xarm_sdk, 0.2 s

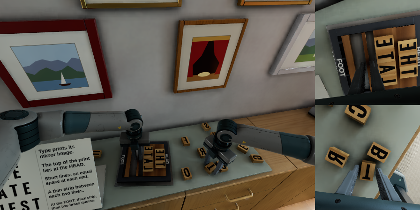R 481 -356 37, 0 0 -100, -94 -33 0, 48. L 597 -11 51, 0 0 -100, -19 -98 0, 13. Base. Camera 165 -20 718, 77 -16 -62, -20 -98 0
right.set_servo_cartesian([481.0, -355.9, 36.8, 179.9, -0.1, -70.6])
right.set_gripper_position(319)
left.set_servo_cartesian([597.1, -10.8, 50.8, -180.0, -0.1, -10.7])
left.set_gripper_position(89)
base.move(0.0, 0.0, 0.0)

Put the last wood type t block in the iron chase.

right.set_servo_cartesian([481.1, -355.8, 36.8, 179.9, -0.1, -70.6])
left.set_servo_cartesian([600.3, 4.5, 58.0, -179.9, -0.1, -10.7])
